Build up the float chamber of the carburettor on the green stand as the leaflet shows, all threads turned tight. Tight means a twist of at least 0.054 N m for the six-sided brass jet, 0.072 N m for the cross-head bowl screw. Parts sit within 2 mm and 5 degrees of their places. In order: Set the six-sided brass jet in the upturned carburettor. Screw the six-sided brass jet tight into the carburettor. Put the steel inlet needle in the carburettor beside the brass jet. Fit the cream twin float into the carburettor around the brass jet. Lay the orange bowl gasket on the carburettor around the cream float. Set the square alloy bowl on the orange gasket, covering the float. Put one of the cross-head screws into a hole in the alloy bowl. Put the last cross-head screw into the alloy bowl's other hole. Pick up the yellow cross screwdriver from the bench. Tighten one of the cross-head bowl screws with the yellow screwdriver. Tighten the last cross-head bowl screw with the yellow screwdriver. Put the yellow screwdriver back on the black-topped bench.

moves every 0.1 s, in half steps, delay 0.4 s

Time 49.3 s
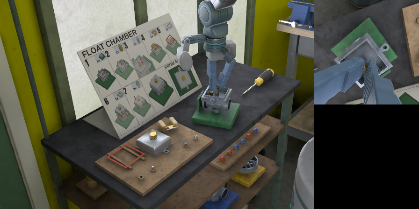C531 R535658534500600500400500498006e568525476

hold
hold
R500504496501500502515
hold
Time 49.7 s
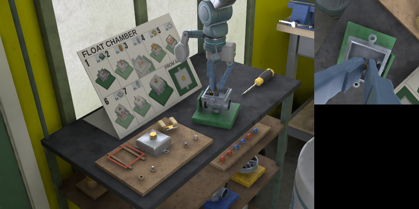C531 R535658534500600499407501537006e568525476

hold
hold
hold
hold
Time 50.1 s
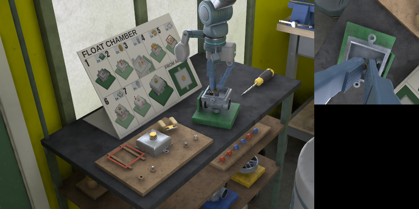C531 R535657534500600500407500537007e568525476

R501494497
R497488499
R497486497502490499500
R497488497502472499500
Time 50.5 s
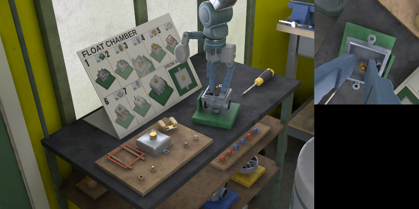C531 R535658534500600500407500537021e568526476

R499492494500448500500
R499496494500424500500
R500498491499412507500
R500496489495410518500
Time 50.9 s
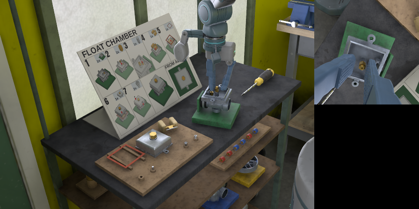C531 R535657534500600500404500528021e568525475

R500494491492418526500
R500494491486434528500
R499494494488456523500
R498496496492478512500
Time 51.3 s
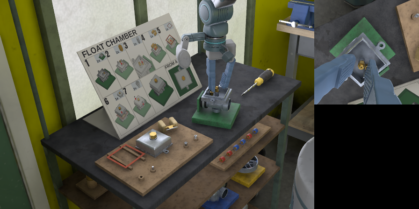C531 R534656533495600498405494469021e570524476

hold
R500498496500500500500
hold
hold
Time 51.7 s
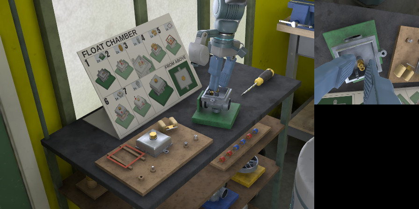C531 R534656532482597486423477440021e574526479

hold
hold
R503498497
hold
